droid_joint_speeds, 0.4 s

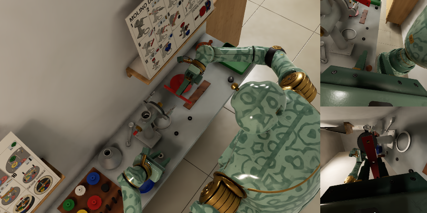R joints 50 45 -48 98 -69 64 -13, 486 -78 948, -2 98 -20, 20 -19 -96, 23. L joints 34 72 -33 128 -86 69 -75, 371 182 934, -1 -79 -61, -100 2 0, 37. Torso joints 269. Base. Camera -13 539 2315, 34 -34 -88, -79 -62 -7

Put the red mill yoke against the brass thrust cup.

[-0.09, -0.27, 0.11, -0.36, 0.30, 0.04, 0.01, 1.00, 0.00, 0.00, 0.00, 0.00, 0.00, 0.00, 0.00, 0.67, 0.000, 0.000, 0.000, 0.000]
